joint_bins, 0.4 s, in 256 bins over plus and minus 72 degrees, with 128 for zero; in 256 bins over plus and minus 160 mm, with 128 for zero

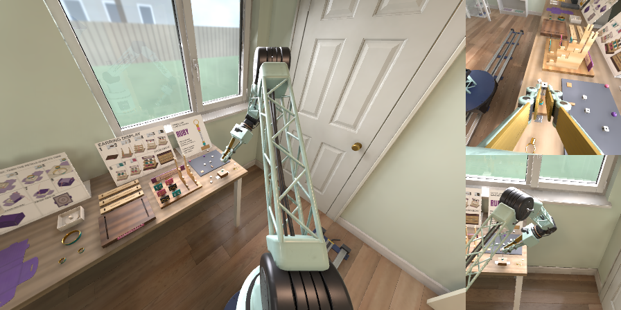R joints 39 55 85 36 76 -149, 726 -312 139, 0 73 -68, 100 0 0, 12. Torso joints 146. Base. Camera 48 156 790, 62 -50 -60, -62 -78 0

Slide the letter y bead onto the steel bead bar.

128 129 128 128 127 127 0 128 128 128 128
